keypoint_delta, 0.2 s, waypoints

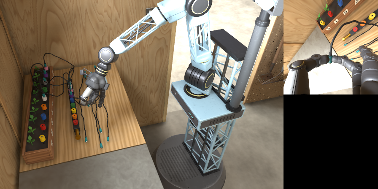R -262 914 962, -42 84 -36, 33 51 80, 4, tips 0 -16 157, 30 95 177, 0 12 160, -30 95 177. Base. Camera 2073, 1 66 75, 100 -2 0

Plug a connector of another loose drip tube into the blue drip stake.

R425540492454484538446476534t500523484i500500500m500463470r500499500 B500500500
